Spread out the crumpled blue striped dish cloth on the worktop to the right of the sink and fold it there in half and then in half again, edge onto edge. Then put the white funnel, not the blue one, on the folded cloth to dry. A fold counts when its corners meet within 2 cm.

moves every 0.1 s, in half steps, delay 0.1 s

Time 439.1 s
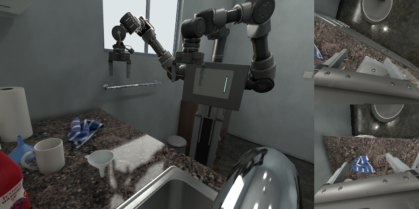C517 R451525462500600500590500456110e473448523 L537521415500600500590500456110e606441436

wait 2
R498498503500498500500
R493498510497496501500
R486496517496492502500
R480496525493490503500
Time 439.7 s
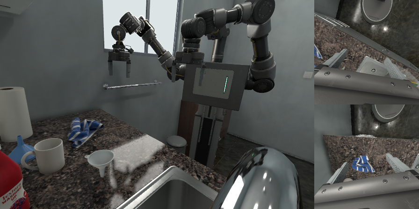C517 R450525464500600499591500458110e472448524 L537522415500600500590500456110e605441436

R476496532493486503500
R474498538491482503500
R470500543489480505500e499510558
R470504547489476505500
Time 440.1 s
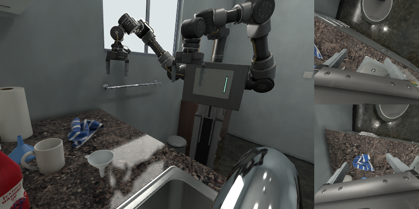C517 R445524470498600493595499468110e471450532 L537522415500600500590500456110e605441436

R470506550488472506500
R472514551488468506500
R472520551487466508500
R473528549485462507500e494544576
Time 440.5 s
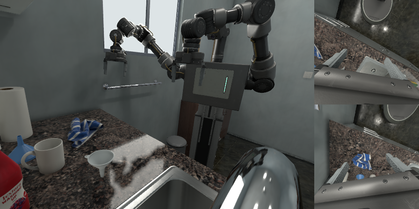C517 R439526481497599484599501489110e470454547 L537522415500600500590500456110e605441435

R479536544484456509500
R484544537485452511500
R489550526484450513500
R495554514483446515500e483578556
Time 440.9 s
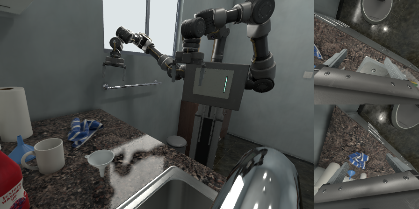C517 R435534489498596471598509520110e468466563 L537522416500600500590500456110e605441435

R502558501481442516500e480586547
R509560487482438519500e478588536
R515558474482434522500e475588522
R521556459480432525500e472590509
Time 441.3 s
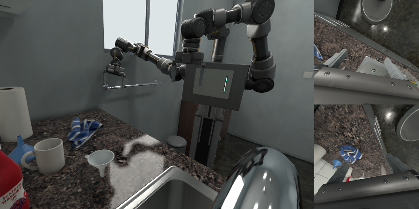C517 R435547489501591458579525556110e465483573 L537522416500600500590500456110e605441435

R528550446479430527500e470588498
R536544435478428531500e470578484
R540536425478428536500e469572474
R545528421478428538500e469564464
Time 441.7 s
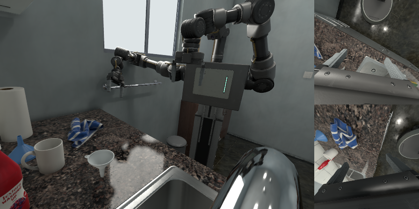C517 R441557477508584447535548581110e458501573 L537522416500600500590500456110e605441436

R547518418479428541500e467556456
R552510414479426544500e466544447
R552500417478428546500e469532442
R553494420478432546500
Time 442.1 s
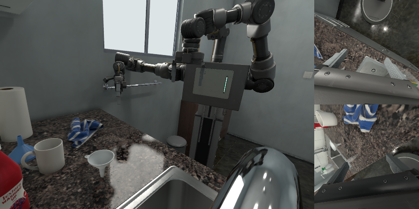C517 R453560458514578439468562572110e450514561 L537522415500600500590500456110e605441436

R551488426479436548500
R551484433480438547500e479506442 Le499500502
R549480437481440548500e483494444
R547476440481442548500e485486444
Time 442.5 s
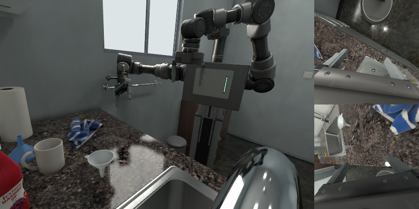C517 R461558445517575436429554545110e447517552 L537522415500600500590500456110e605441436

R544476448484448547500e488480448
R538478459486456541500e492480455
R534478465487460540500e493480461
R528480471489464536500e494478467
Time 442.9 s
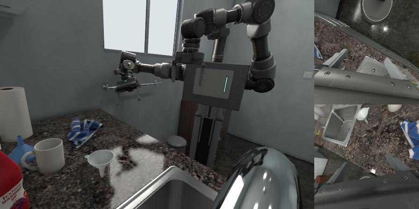C517 R470553435516573433405529508110e444513541 L537522415500600500590500456110e605441436

R524482475491468530500e496482471
R521484480492474526500e499482477
R515488486494480523500e500482483
R511490488496486517500
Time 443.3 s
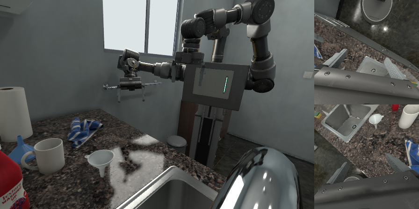C517 R475550430515572432401507486110e443509534 L537522415500600500590500456110e605441436

R507494493498490510500
R505496496498494506500
hold
hold
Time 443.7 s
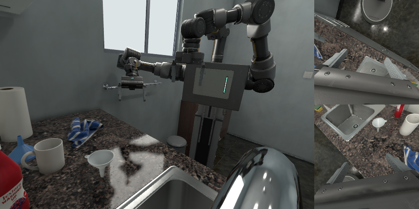C517 R476549428514572432402500480110e443507532 L537522415500600500590500456110e605441436

R497508486497502501487
R496518468493506500474
R492530441487510498500
R489538422482514497468 L501500498
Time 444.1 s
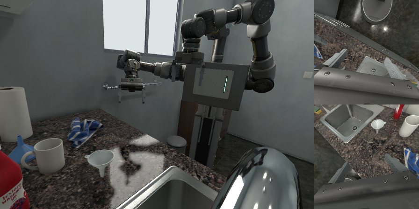C517 R475551424512569429402499482097e443508530 L537521416500600500590500456110e605441436

R487546410481516499500
R485546409478516500484
R485546409478516500500e499534441
R485546409478518500487
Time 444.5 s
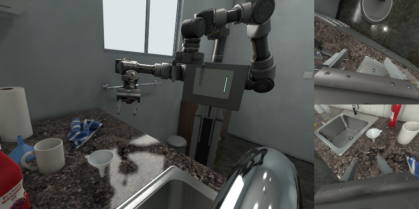C517 R473561406505559419400499493059e442514519 L537522415500600500590500456110e606441436

R485546409478518500500
R485546412478516500496
R486546415480514498500
R487546420481514499500
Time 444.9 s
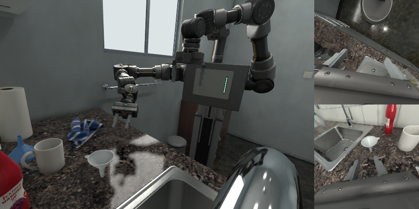C517 R469570387495547412400499504042e443523506 L537521415500600500590500456110e606441436

R487546430486512500500
R492546441490508500500
R495536458493504500500
R497524473494504501497
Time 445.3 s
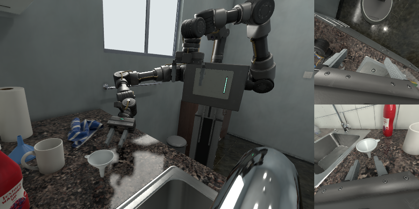C517 R467580373490539409401500511042e447534494 L537522415500600500590500456110e606441436

R497512486
hold
hold
hold
hold
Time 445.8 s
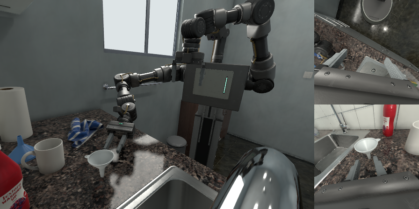C517 R467582371488538408401500513039e449538491 L537521415500600500590500456110e606441436

hold
R498506489500500500497
R494516477
R491526464
R490530459500500500495
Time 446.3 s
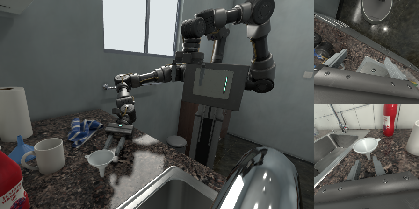C517 R466585367488538408401500513036e451540488 L537521415500600500590500456110e606441436

R491530457e522510457
R491526460500500500497e522508462
R492518463
R496516468
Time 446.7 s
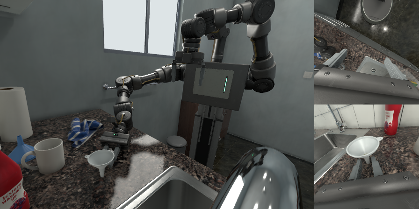C517 R464591358488538408401500512028e455542480 L537522415500600500590500456110e606441436

R498510474
R498508482
R500504490
hold
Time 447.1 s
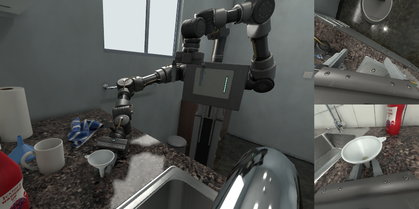C517 R463593354488538408401500512028e457543476 L537522415500600500590500456110e606441436

hold
hold
R500498500500500500493
hold
R500498500500500500493
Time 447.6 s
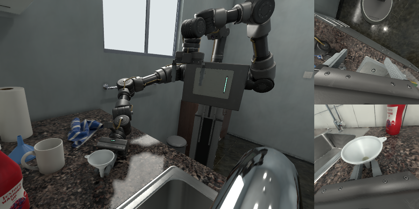C517 R463593354488538408401500513021e458543476 L537521415500600500590500456110e606441436

R500498500500500500493
R500498500500500500493
hold
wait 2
R501484503499502497500
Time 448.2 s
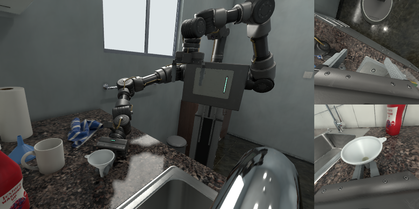C517 R463592354488538408401500513017e458543476 L537521415500600500590500456110e606441436

R501466506498504492500
R500440507499506484500
R500422510498508479500
R491412520495514472500
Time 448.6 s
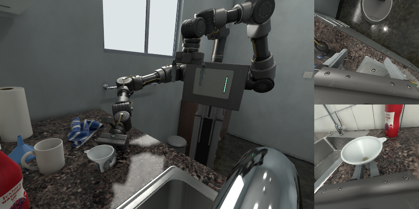C517 R463584355488538408402508516017e455538479 L537522415500600500590500456110e606441436

R483420535492522465500
R464428553488532458500
R449438570485540451500
R441444578486544446500e472482568
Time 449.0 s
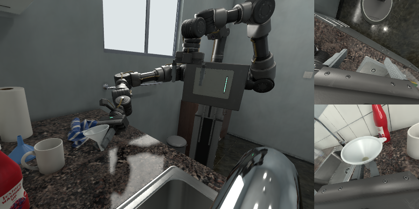C517 R459569361483536408409530529017e450535486 L537522415500600500590500456110e606441436

R440446580484546445500
R437448580483548444500
R436452582481548443500
R436456582478548448500
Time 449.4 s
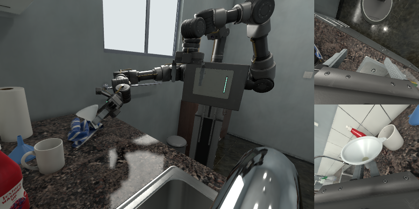C517 R447558378467535413442565548017e445532500 L537522415500600500590500456110e606441436

R433462583474548450500
R433468583471548451500
R433470583469548450500
R433472583466548450500e495478553
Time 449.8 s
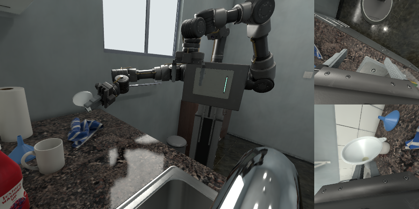C517 R433550395452535420487588546017e443530513 L537521415500600500590500456110e606441436

R430474583465548452500
R430480583464548453500
R429490582462548457500
R426500582458548459500
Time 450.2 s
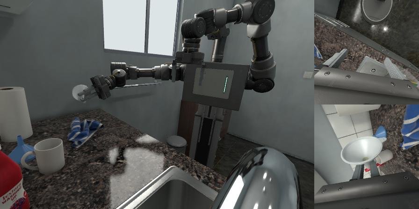C517 R419545413438536430530593521017e442526524 L537521415500600500590500456110e606441436

R425504584456548462500
R426506582455548464500
R426508582455548464500
R427518578453548465500
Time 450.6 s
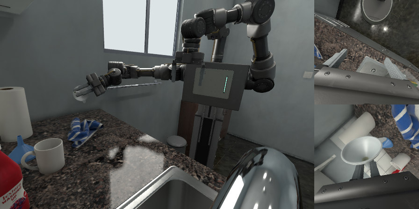C517 R404545430426535443555580478017e443525535 L537522415500600500590500456110e606441436

R426530575451548469500
R427546571449548472500
R429558568447546475500
R427566566445548477500
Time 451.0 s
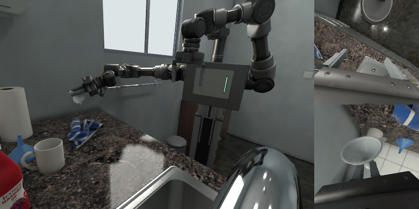C517 R388551445417536457556552435017e444525543 L537521415500600500590500456110e606441436

R431566564449546479500
R437566559452544481500
R447562548458536483500e500510493
R467556530474524489500
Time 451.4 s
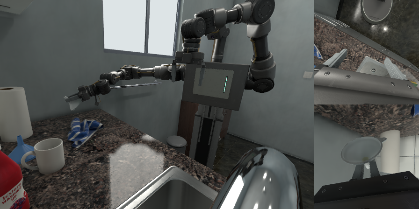C517 R374565459411536472534514407017e445527545 L537521415500600500590500456110e606441436

R484546516486512495500
R498542503
R502538501
R503530499
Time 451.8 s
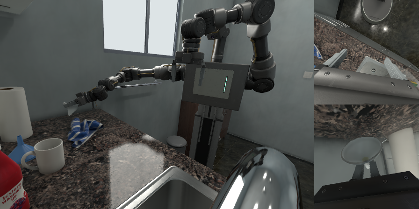C517 R369575463410537478524500403017e445530543 L537521415500600500590500456110e606441436

R500522500
R500510500
hold
hold
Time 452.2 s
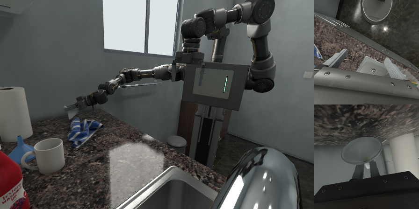C517 R369580463410537478524500403017e445532543 L537521415500600500590500456110e606441436

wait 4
R501498498
hold
hold
hold
R502502501500500500509
R502504501
R500506500
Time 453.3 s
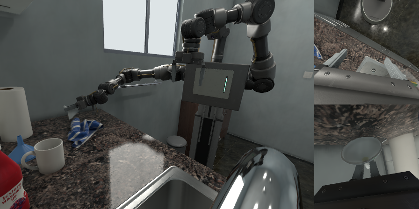C517 R369580463410537478524500403017e445532543 L537522415500600500590500456110e606441436

R500506500
R500506500
R500506500
R500506500
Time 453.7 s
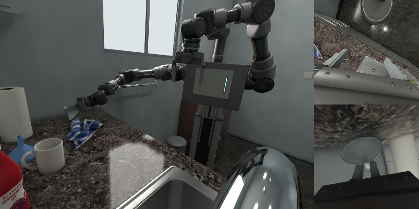C517 R369581463410537478524500403018e445532542 L537522415500600500590500456110e606441436

R502500501
hold
hold
hold
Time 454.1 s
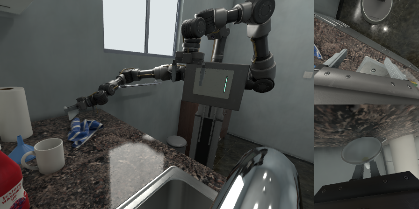C517 R369581463410537478524500403018e445532542 L537522415500600500590500456110e606441436

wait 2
R507498500
R512498501
R515498503
R519500504
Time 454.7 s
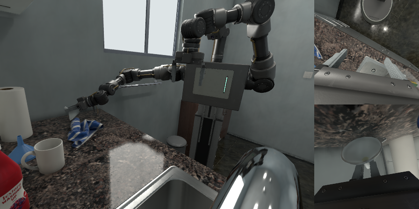C517 R370581463410537478524500403018e445532543 L537522415500600500590500456110e606441436

R521500505
R519502504
R519502504
R519504504
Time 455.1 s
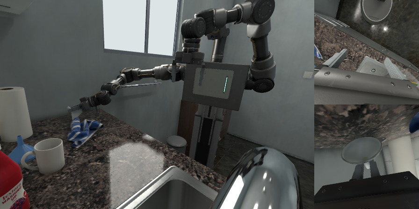C517 R374581464410537478524500403018e446531545 L537521415500600500590500456110e606441436

R519504504501500498509
R518506505
R517506504
R513506502
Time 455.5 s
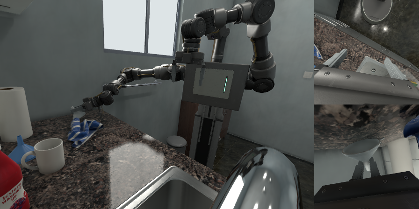C517 R378582465410538478524500403018e446531546 L537521415500600500590500456110e606441436

hold
R502502501
hold
hold
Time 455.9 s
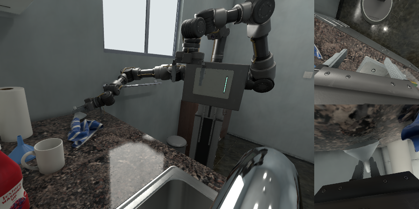C517 R380583465410538478524500403018e446531546 L537521415500600500590500456110e606441436

hold
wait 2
R504502501500500500490
R509506501500500500510
R509504501500500500504
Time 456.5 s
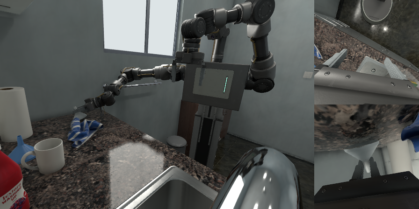C517 R380583466410538478524500403018e446531547 L537521415500600500590500456110e606441436

R506504502500500500522
R504502501
R504496501500500500517
R504476501
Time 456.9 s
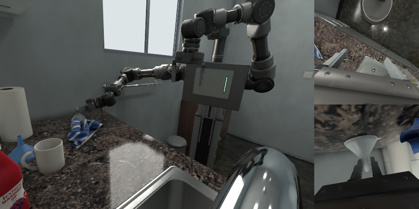C517 R382584466410537478524500403039e446531547 L537522415500600500590500456110e606441436

R503454502500500500506
R502436501503498499500
R500422500510496500500
R497418498517492500500
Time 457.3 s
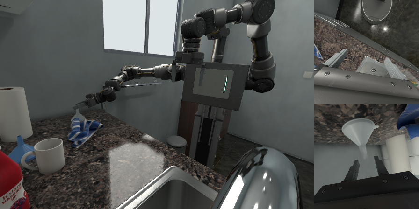C517 R382572466410538478525503403045e446526549 L537521415500600500590500456110e606441436

R492424497520492499500
R494452498513494499500
R497482501
hold
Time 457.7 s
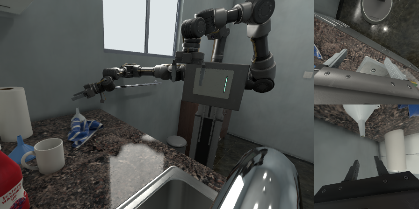C517 R381561466411541477530512405045e446524548 L537522415500600500590500456110e606441436

hold
hold
R508494488514492500497 L502502497503490499493
R514488476529482501494 L503506492504480501486
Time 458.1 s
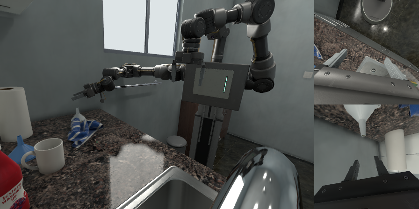C517 R381561466412541477530513405045e446524548 L537521415500600500590500456110e606441436

R522482462546472500500 L503510485509468501500
R526480452559464502491 L503512482510458502494
R529476447565460501500e487502430 L504514481512452501500
R531478448565458501500e488496426 L504514481512452501493
